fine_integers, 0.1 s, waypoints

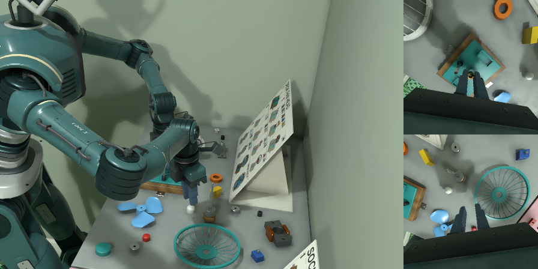R 445 -172 112, 15 7 -99, 42 -91 0, 21. L 403 82 65, 10 3 -99, 25 -97 0, 14. Base. Camera 273 -1269 882, 15 87 -46, 99 -13 8
44531,-17224,11245,-30227,-6692,-2563,2129,40319,8227,6467,-30964,-3994,-1608,1354,0,0,0

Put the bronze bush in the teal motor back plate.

44526,-17227,11246,-30225,-6730,-2542,2129,40350,8229,5945,-30969,-3990,-1632,0,64,-39,0
